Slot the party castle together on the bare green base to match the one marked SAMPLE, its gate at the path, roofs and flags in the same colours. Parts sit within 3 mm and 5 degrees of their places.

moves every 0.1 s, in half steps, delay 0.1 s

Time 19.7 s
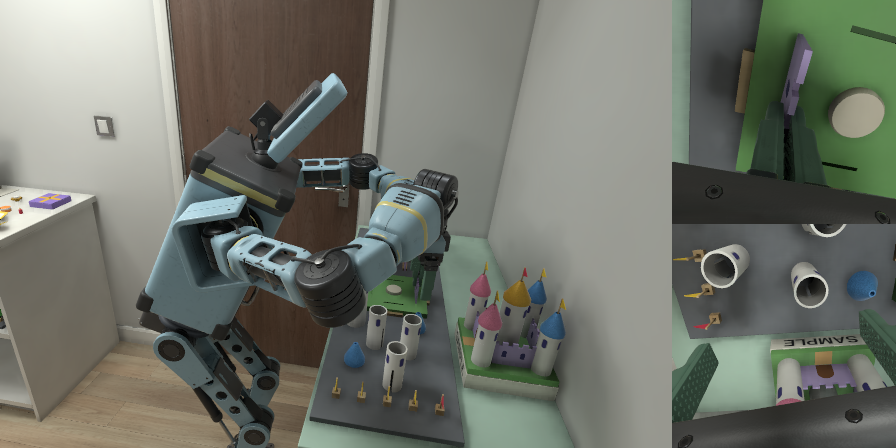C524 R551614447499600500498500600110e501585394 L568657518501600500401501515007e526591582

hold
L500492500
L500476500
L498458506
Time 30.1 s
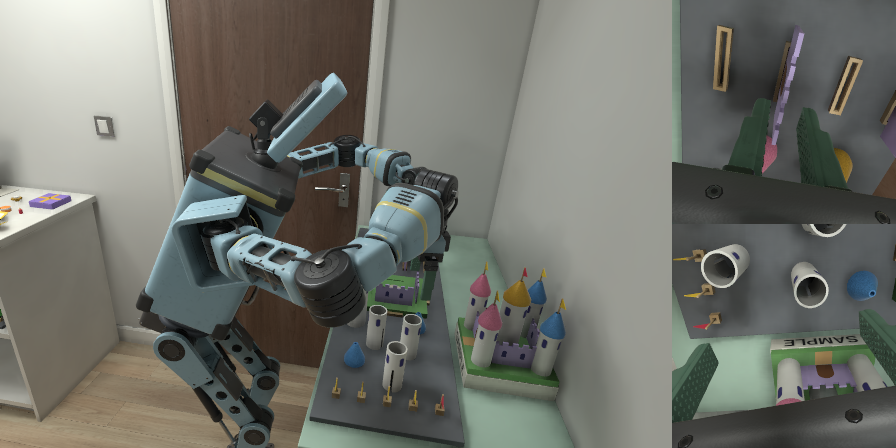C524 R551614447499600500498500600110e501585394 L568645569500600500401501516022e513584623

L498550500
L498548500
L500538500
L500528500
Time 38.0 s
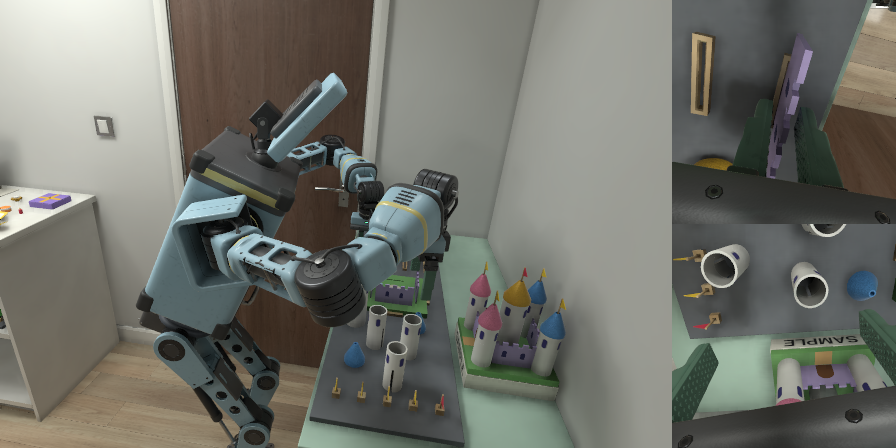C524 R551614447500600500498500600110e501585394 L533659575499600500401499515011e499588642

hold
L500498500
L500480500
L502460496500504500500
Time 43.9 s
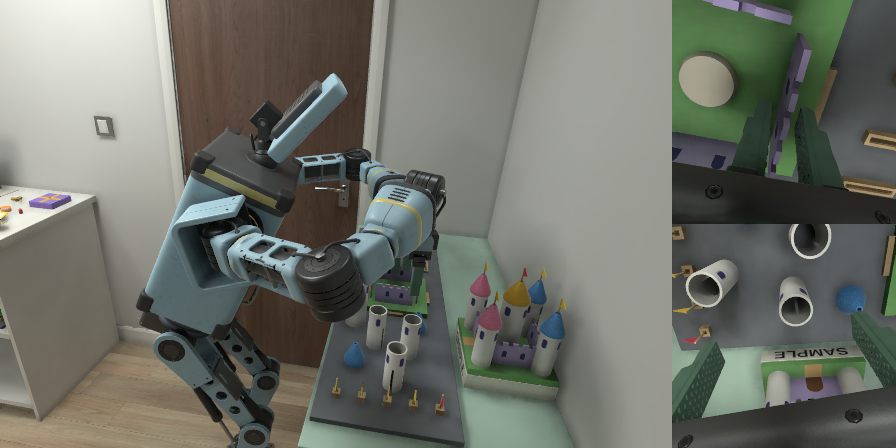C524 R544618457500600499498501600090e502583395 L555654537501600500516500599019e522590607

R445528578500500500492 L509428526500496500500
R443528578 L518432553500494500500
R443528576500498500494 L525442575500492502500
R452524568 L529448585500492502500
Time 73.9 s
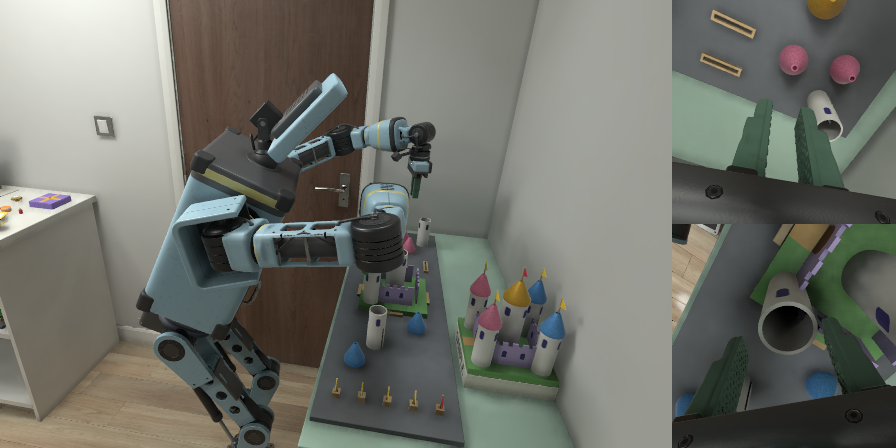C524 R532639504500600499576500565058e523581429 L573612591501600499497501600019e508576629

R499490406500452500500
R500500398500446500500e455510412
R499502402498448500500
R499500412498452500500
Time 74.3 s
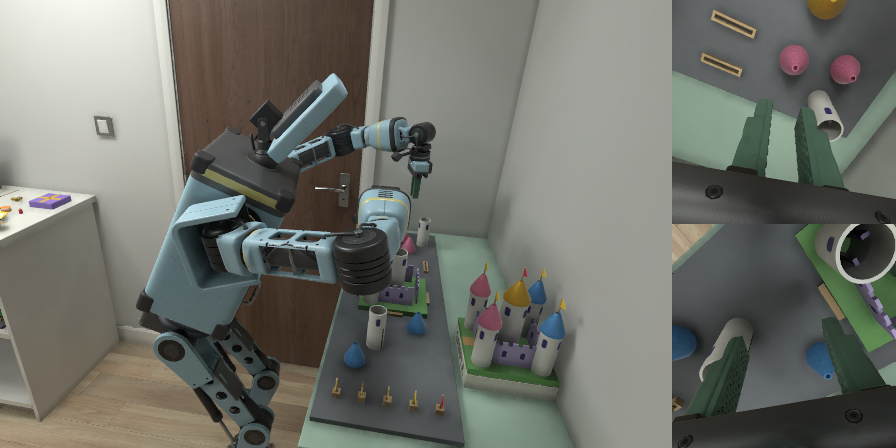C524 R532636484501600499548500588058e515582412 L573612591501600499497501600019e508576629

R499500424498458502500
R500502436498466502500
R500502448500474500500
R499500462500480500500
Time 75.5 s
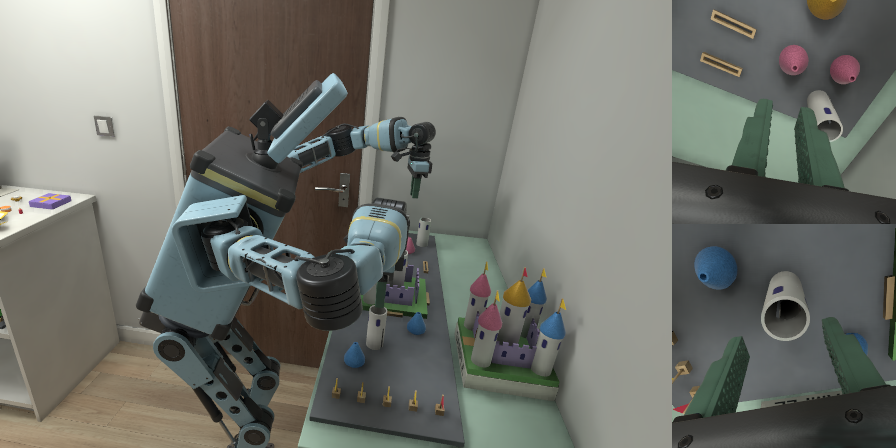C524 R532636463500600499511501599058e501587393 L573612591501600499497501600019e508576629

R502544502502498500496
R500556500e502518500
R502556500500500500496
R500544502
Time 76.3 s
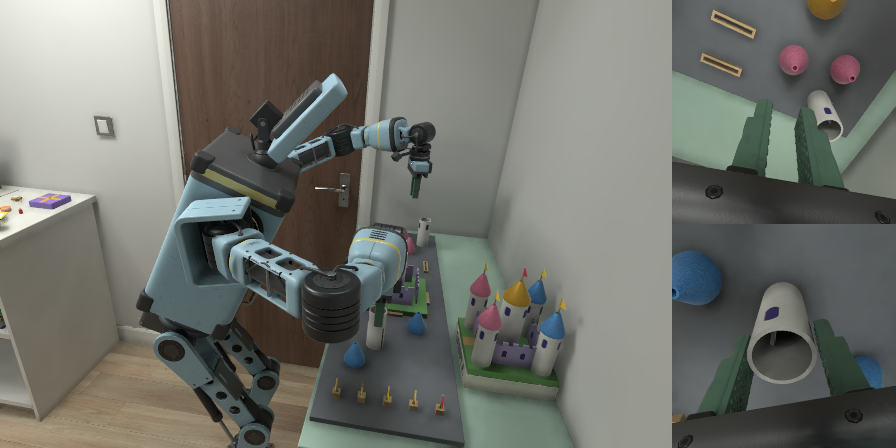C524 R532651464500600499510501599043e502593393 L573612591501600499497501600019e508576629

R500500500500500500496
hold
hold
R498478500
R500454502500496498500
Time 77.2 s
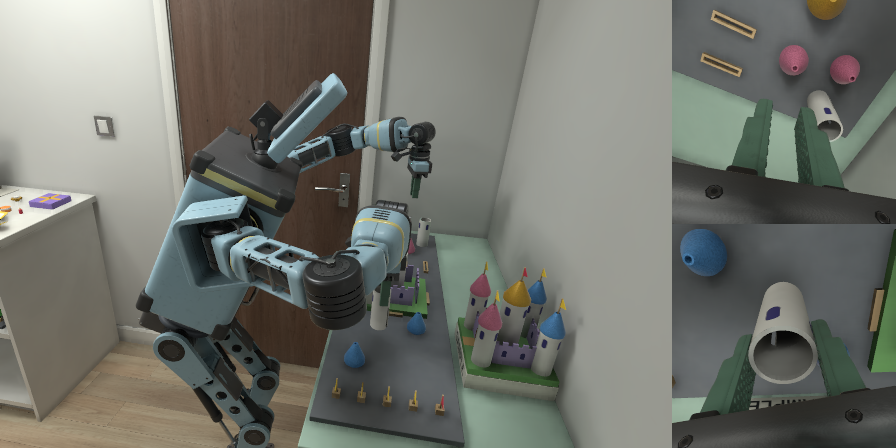C524 R536636468501600500485500599043e505586397 L573612591501600499497501600019e508576629

R533484539500438500500
R533488537500436500500
R533488537500436498500
R533488539500436498500e527492539
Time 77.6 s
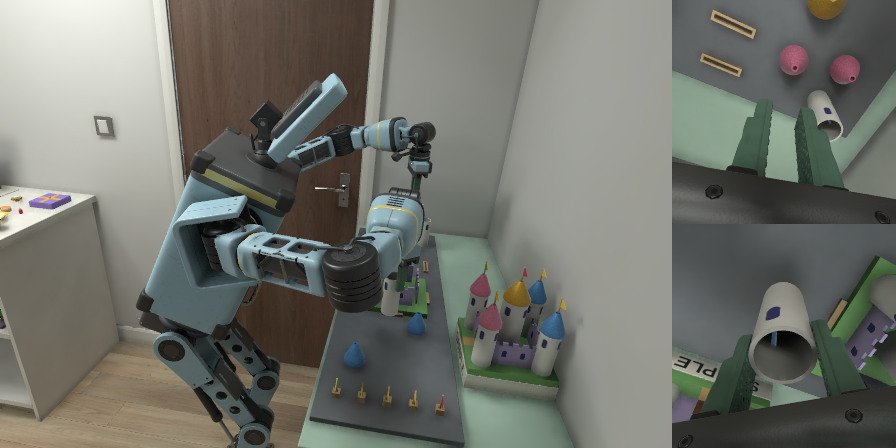C524 R542633475500600500445500584043e511585404 L573612591501600499497501600019e508576629

R533488539500436498500
R533486539500434498500
R533488537500436500500
R533486537500436500500
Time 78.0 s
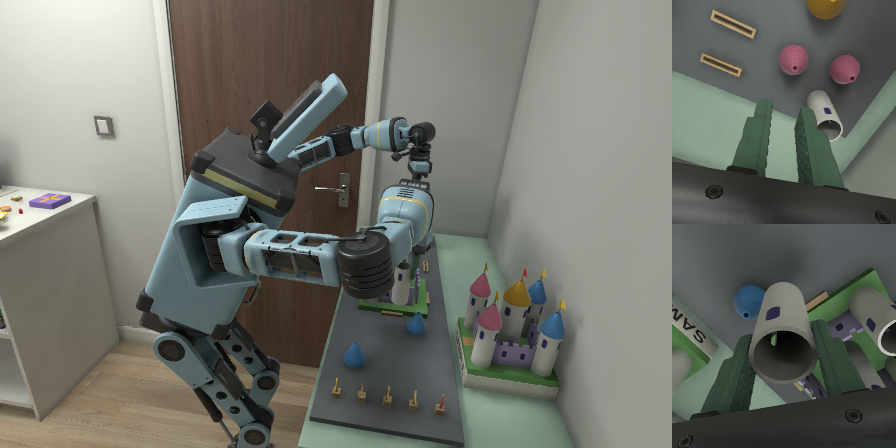C524 R551630485501600500409501542043e518585416 L573612591501600499497501600019e508576629

R533488537500436498500e520492545
R533488539500436498500
R533486539500436498500
R533488539500436498500
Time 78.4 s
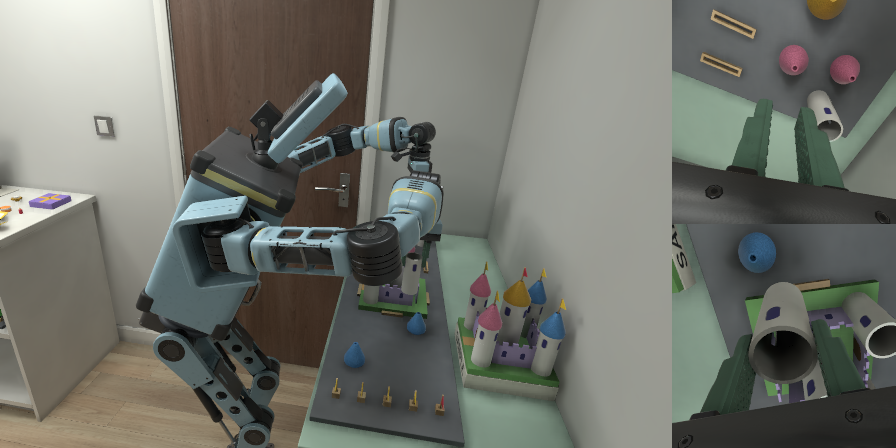C524 R557627493501600500400501500043e522584423 L573612591501600499497501600019e508576629

R531488535500442498500
R527492531500448498500
R521502525500458500500
R515512519500468500500e505498522
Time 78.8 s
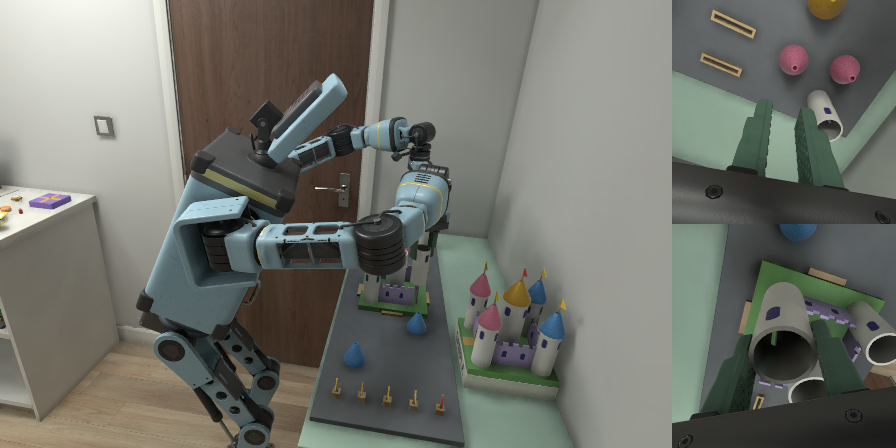C524 R564625501501600500410501456043e526584435 L573612591501600499497501600019e508576629

R510518510500482498500e504500512
R504518504500494498500
R500514500
hold
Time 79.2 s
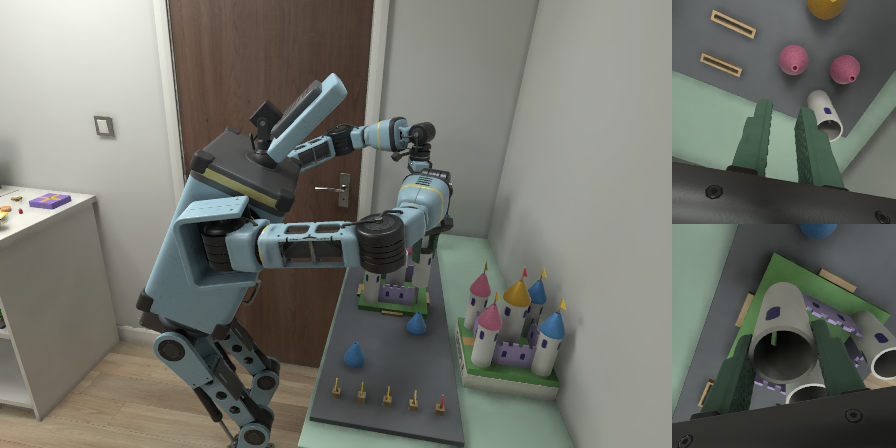C524 R565629502501600500415501448043e526585436 L573612591501600499497501600019e508576629

R500500500500500500500
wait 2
R500502500
R498506502498500502500
R498510504
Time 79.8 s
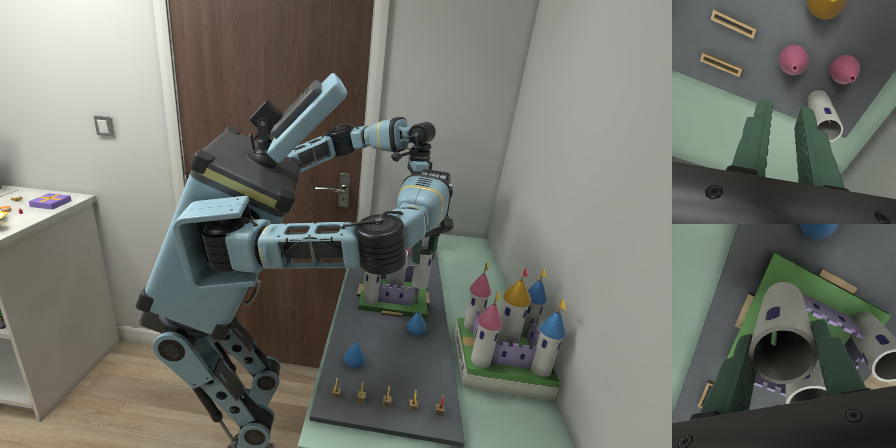C524 R565630502501600499415500448043e526585437 L573612591501600499497501600019e508576629

R498510502
R500510500
R500510500
R500512500
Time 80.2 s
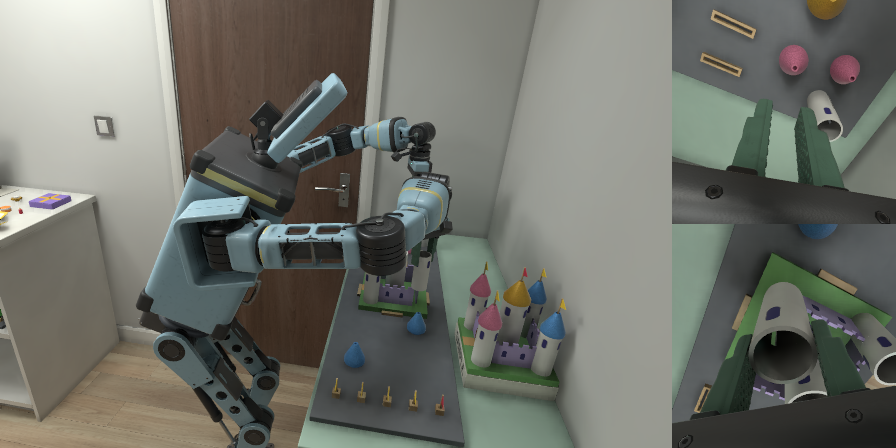C524 R565631503501600499415500448043e526586437 L573612591501600499497501600019e508576629

R500512500
R500510500
R500510500
R500510500
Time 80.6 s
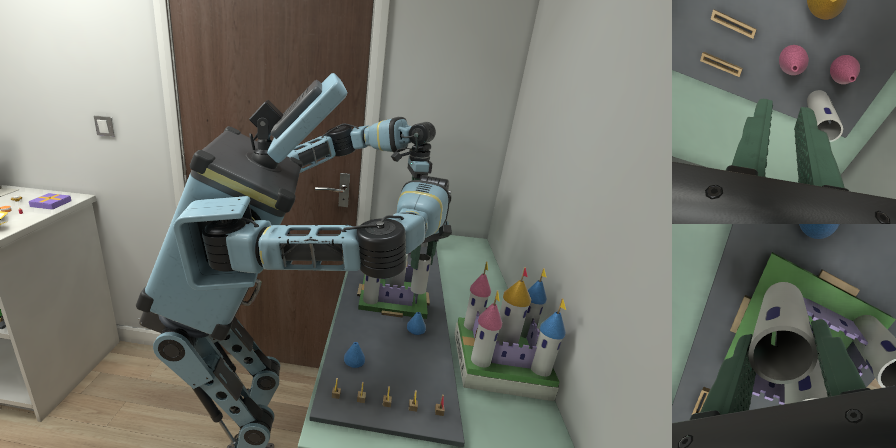C524 R565634503501600499415500448043e526588437 L573612591501600499497501600019e508576629

R500510500
R500510500
R500510500
R500510500
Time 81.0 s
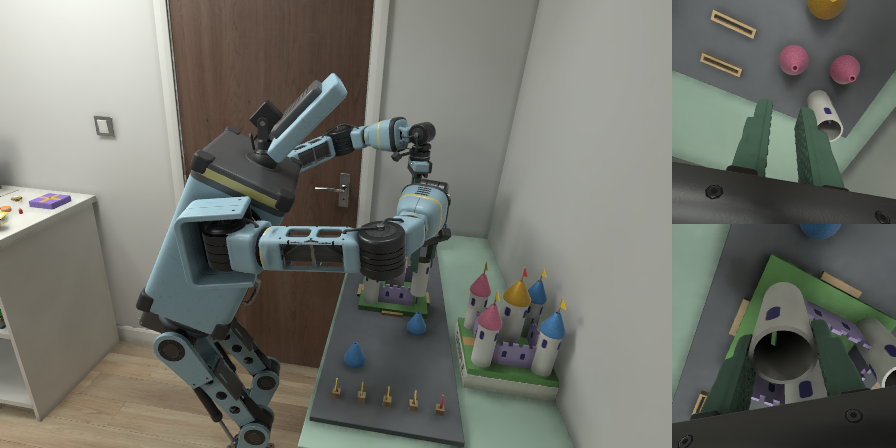C524 R565636503501600499415500448043e527589436 L573612591501600499497501600019e508576629

R500512500
R500512500
R500510500
R500510500
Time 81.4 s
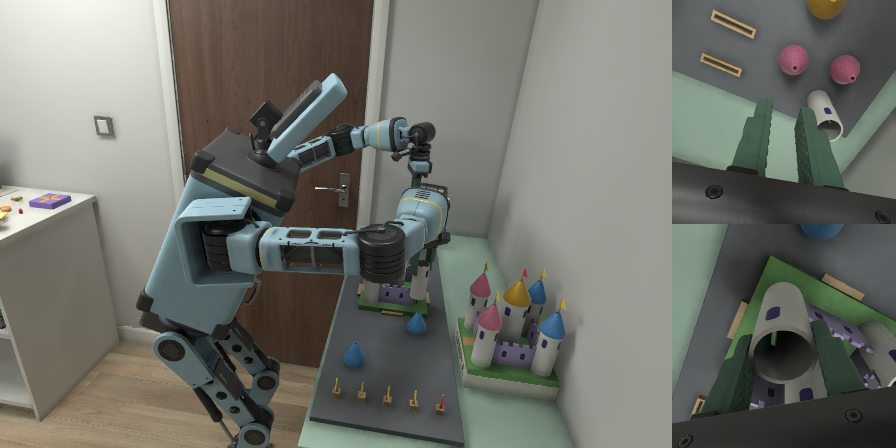C524 R565639503500600499415500448043e527590436 L573612591501600499497501600019e508576629

R500510500
R500510500
R500510500
R500510500
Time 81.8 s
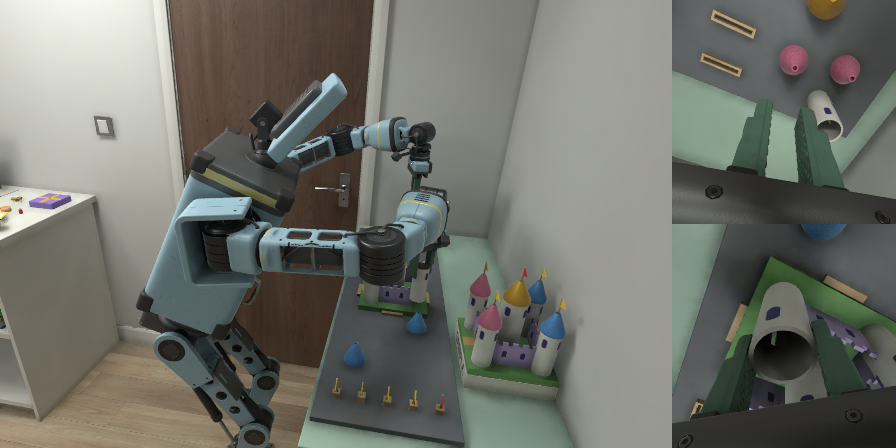C524 R565641503501600499415500448043e527592436 L573612591501600499497501600019e508576629

R500510500
R500510500
R500510500
R500510500
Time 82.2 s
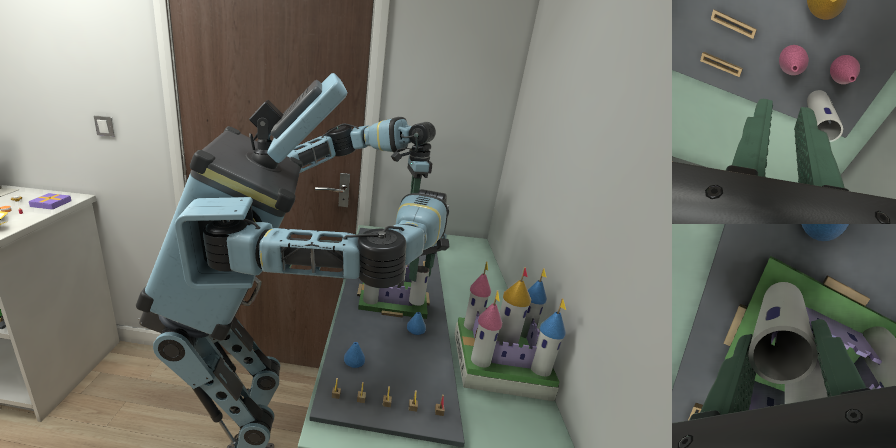C524 R565643503500600499415500448043e527593436 L573612591501600499497501600019e508576629

R500510500
R500512500
R500512500
R500510500
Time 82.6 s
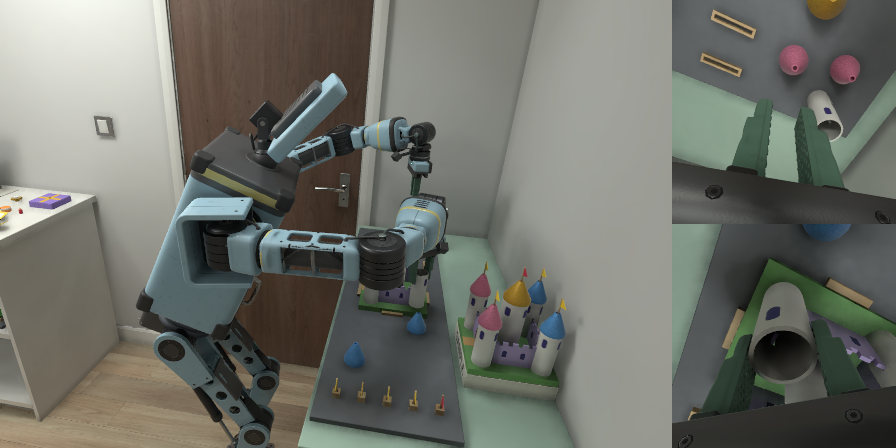C524 R565646503501600499415500448043e527594436 L573612591501600499497501600019e508576629

R500510500
R500510500
hold
hold
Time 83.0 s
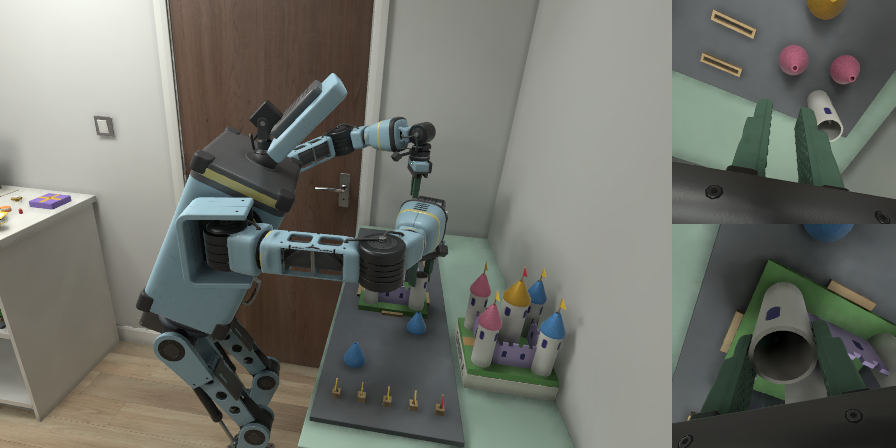C524 R565647503501600499415500448043e527595436 L573612591501600499497501600019e508576629

R500502500498500500515 L512514512500496500506
R500500500 L523528529500490500518
R500482500500500500500 L538546547500482500500
R500460498e498472498 L548556558500478500511
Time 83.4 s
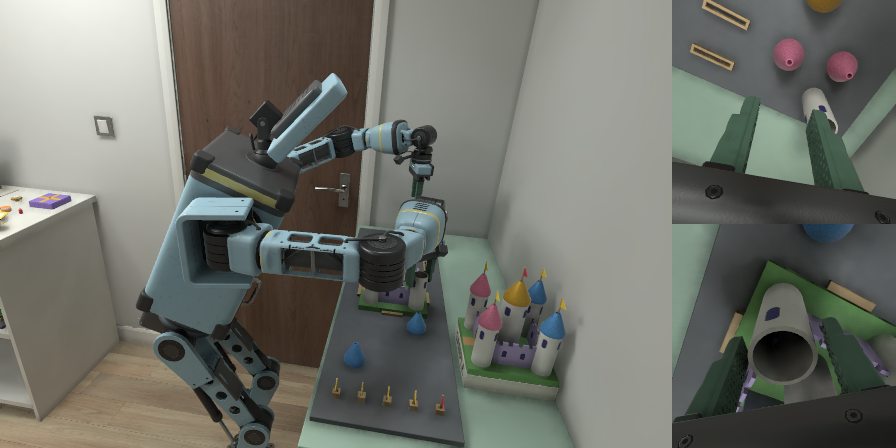C524 R565647503501600498415499448058e527595436 L576617595501600499491501600037e508577629

R495440480 L550560560500478500500
R489432458 L548556558500480500506
R480440431 L540546547502482500500
R475454409 L533538539502486498503
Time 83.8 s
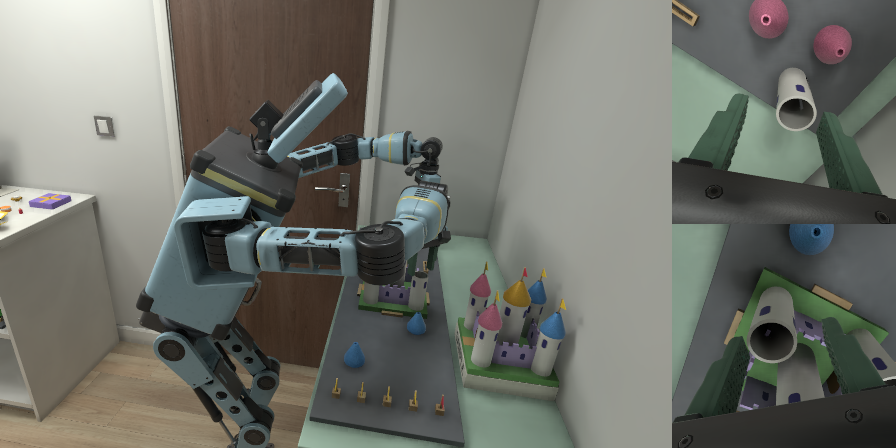C524 R562633494501600498415500448058e524588428 L588630609500600499473501596054e513585624

R473458399500498500500e463484417 L523526527500490498500
R473458401e457484418 L515516519500492500500
R473460401e451486420 L508510508
R473462403500500502500e448490426 L502504502
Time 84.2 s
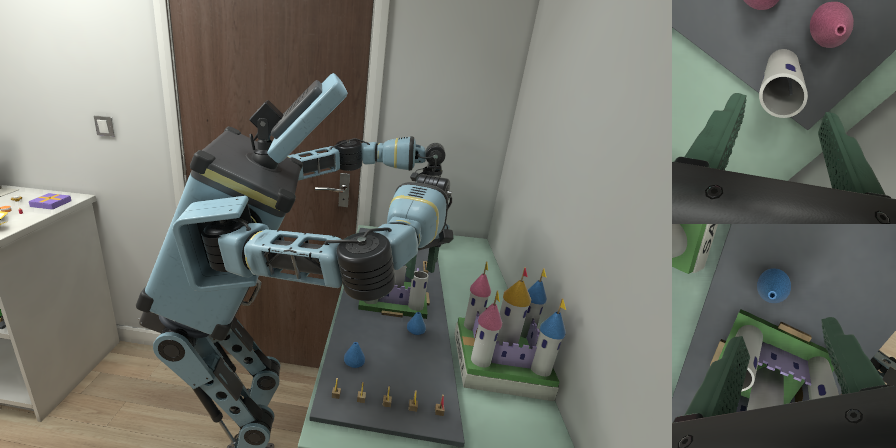C524 R556624472501600498415500447058e514585409 L592635613500600499468501595057e515587621

R475462411
R479470423500498502500
R484474435e461488459
R486478449e463478469 Le500498500
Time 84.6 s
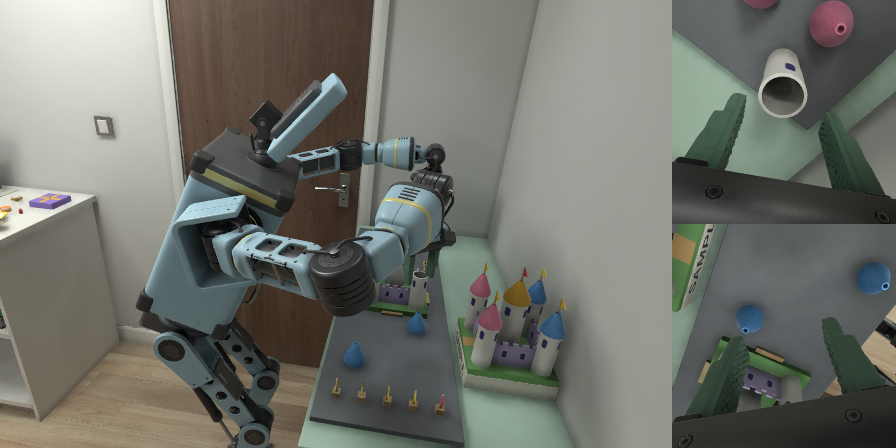C524 R552617454500600499415500447058e504583397 L592635613500600499468501595057e515587621

R489484464e475486479
R493490476e484494487
R498496488
hold
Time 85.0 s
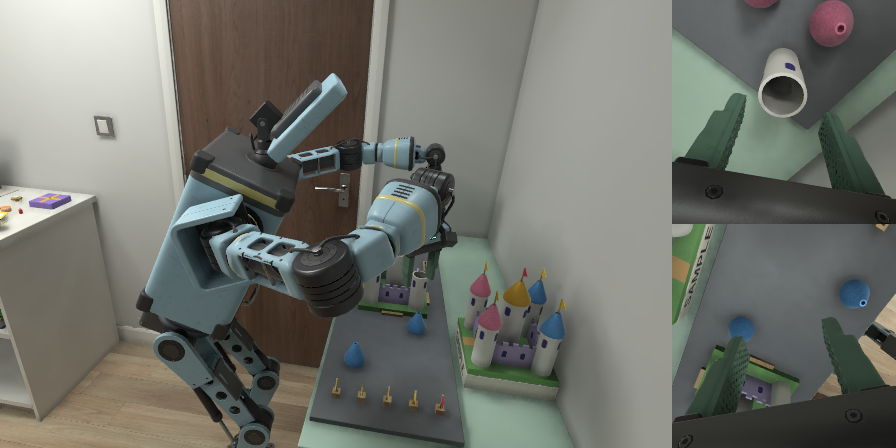C524 R550614448500600499415499447058e500581394 L592635613500600499468501595057e515587621

hold
hold
hold
L500522500
R500500500 L502544500500500498496
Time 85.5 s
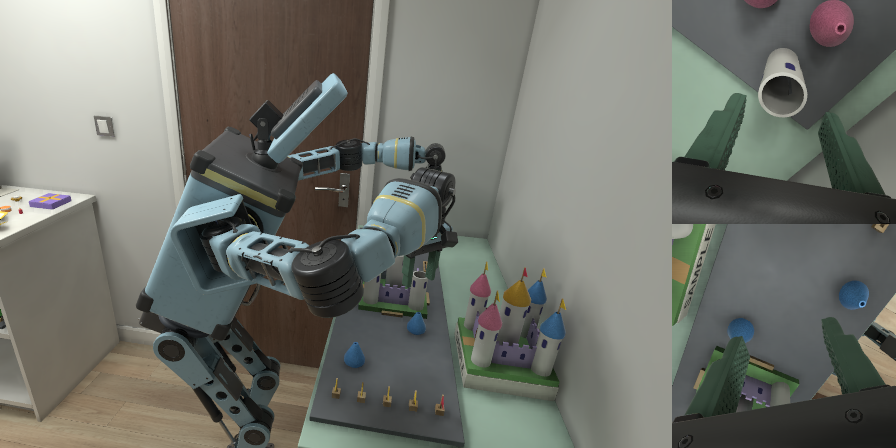C524 R550614448500600499415499447058e500581394 L592636613500600499468501595057e515588622

R500500500 L502556500
L500556500500502500496
L500546498
L500530500500500500496
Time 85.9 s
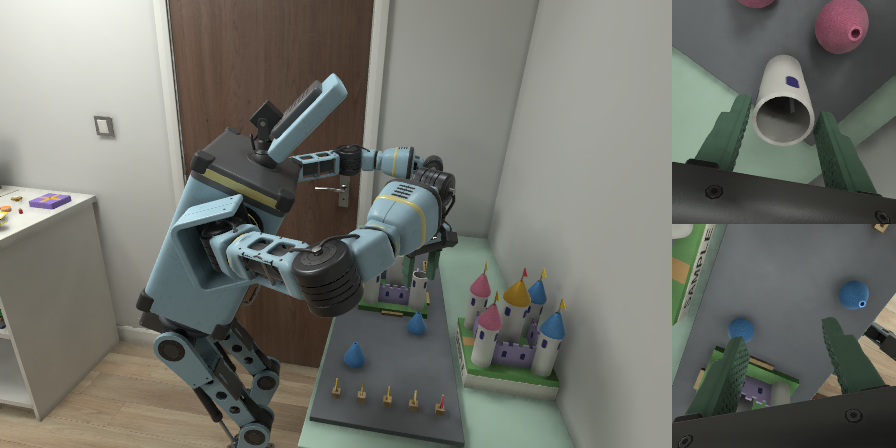C524 R550614448500600499415499447058e500581394 L592648613500600499468501595050e515593623

L500514500
L500504500500500500496
L500500500
L500500500500500500496
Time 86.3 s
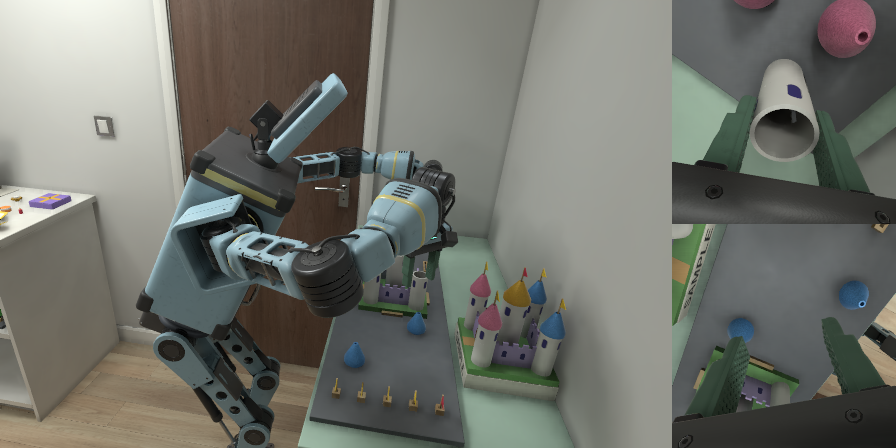C524 R550614448500600499415499447058e500581394 L592650613501600499468501595043e515594623

hold
hold
L500478498
L498452496500498500500
L495428482500488500500
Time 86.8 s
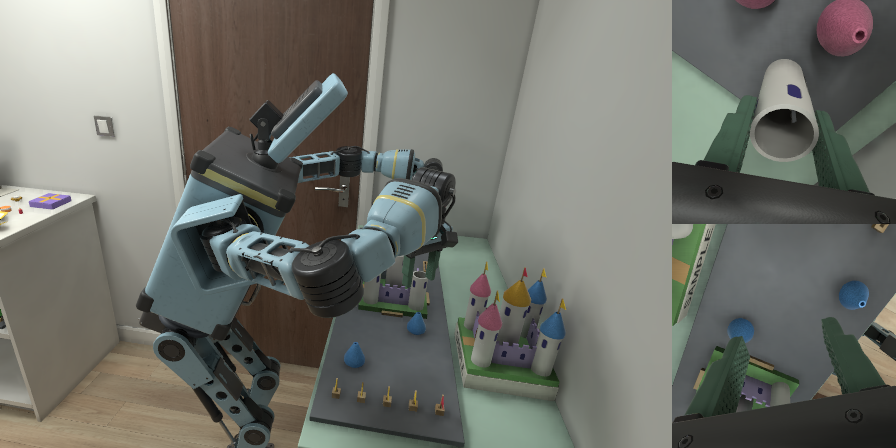C524 R550614448500600499415499447058e500581394 L592645613501600499468501595042e515592623

L491416466500476500500
L484430441500458500500
L479456421500444500500
L477480411500438500500
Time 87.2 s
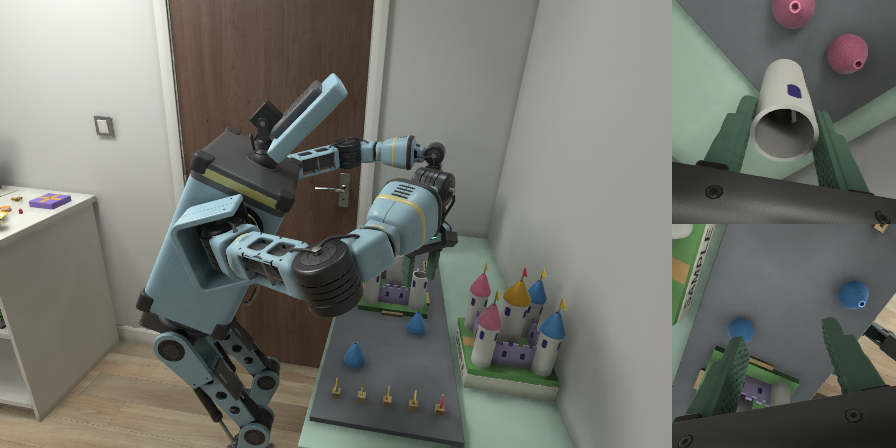C524 R550614448500600499415499447058e500581394 L589630601501600500441501581042e514585622

L477492411498436502500e504486486
L475498411498436502500e507484482
L475498409498434500500
L475496409500434500500
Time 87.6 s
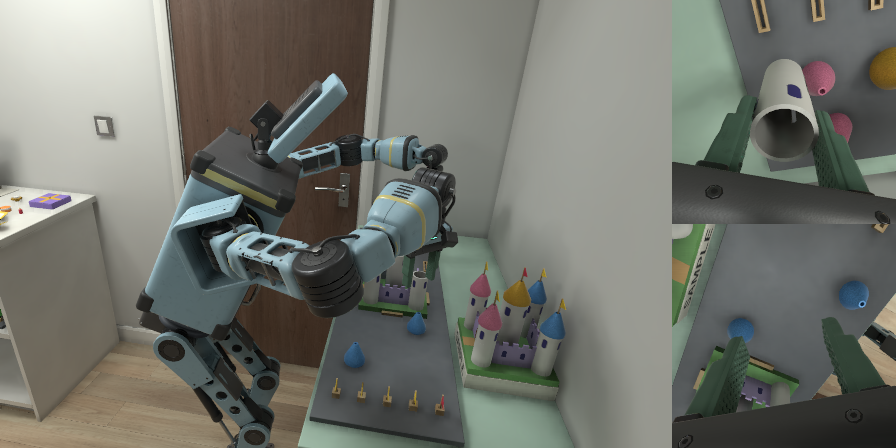C524 R550614448500600499415499447058e500581394 L584629583500600500413501549042e515582620

L477496413500436500500
L477498411498436500500
L477498411498434500500
L477496411500434500500
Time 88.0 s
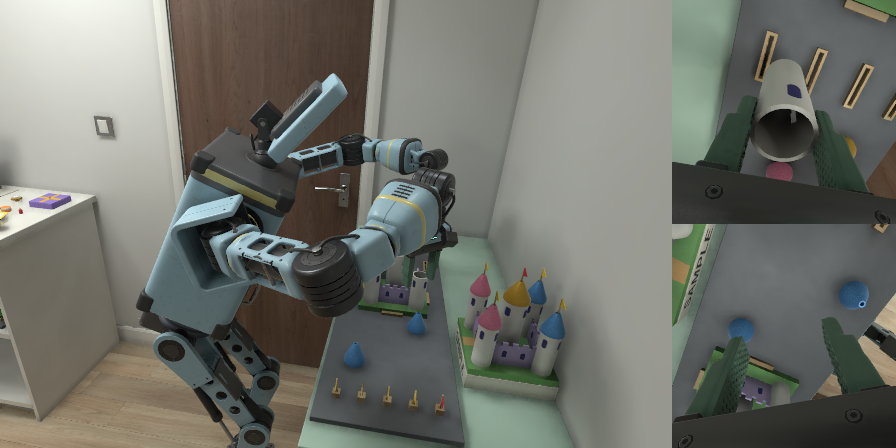C524 R550614448500600499415499447058e500581394 L579629563500600499400500501042e518580613

L477496411500436500500
L479498419498442500500e512482454
L480498427498446500500e507484458
L484498441500456500500
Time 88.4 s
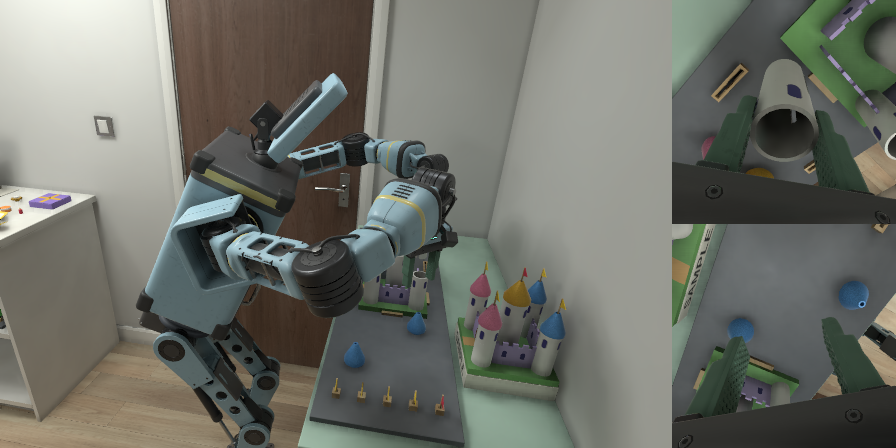C524 R550614448500600499415499447058e500581394 L574628545500600499410500456042e521577603

L486498451500464500500
L491498466500474500500
L495498478500484500500
L496500488500492500500
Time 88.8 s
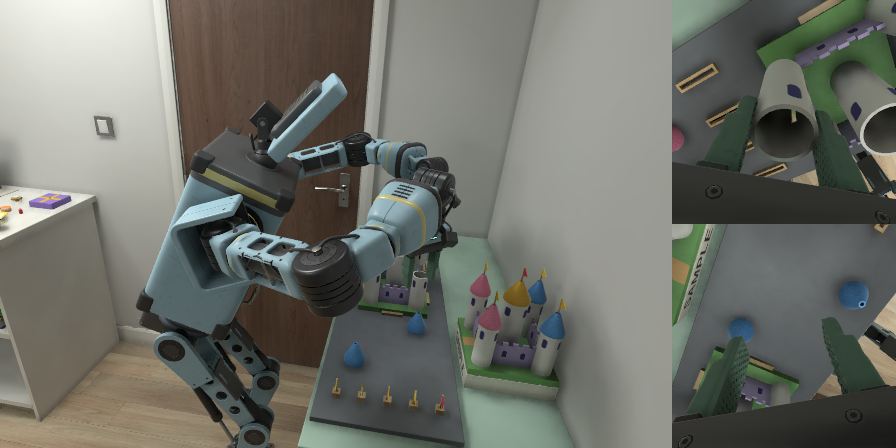C524 R550614448500600499415499447058e500581394 L571627535500600500424500435042e522575595

hold
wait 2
L500502502
L500506502
L500510502
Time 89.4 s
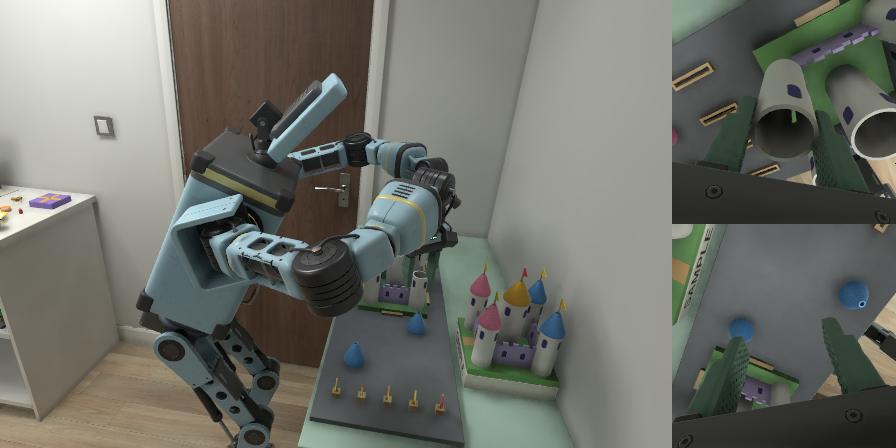C524 R550614448500600499415499447058e500581394 L571628534500600499425500434042e522576595

L502512502500500498500
L502510500
L500510500
L498510500
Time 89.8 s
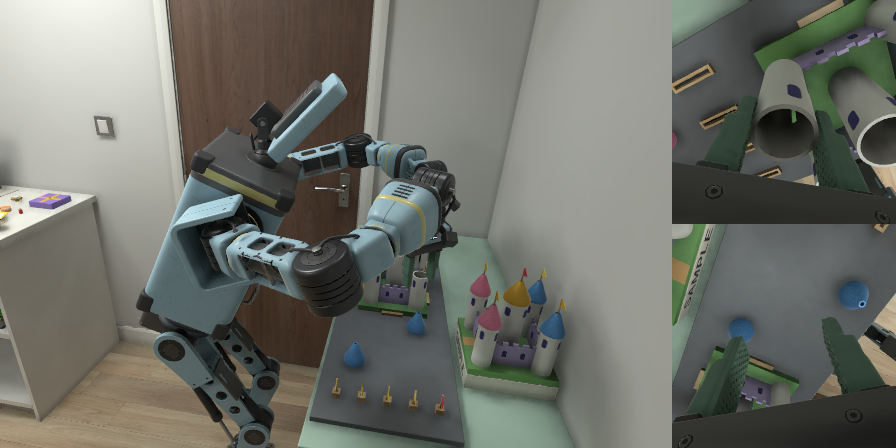C524 R550614448500600499415499447058e500581394 L571630534501600499425500434042e523577596

L500510500
L500510500
L500510500
L500510500
